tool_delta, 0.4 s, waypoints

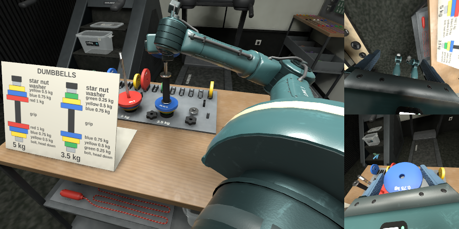R -23 186 587, -9 41 91, 100 0 10, 97. L -508 161 120, 0 100 0, 66 0 75, 110. Base. Head -49 39. Camera 478, 0 63 78, 100 0 0

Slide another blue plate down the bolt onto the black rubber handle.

R492500502500500500490 L500499500 B500500500 E501499
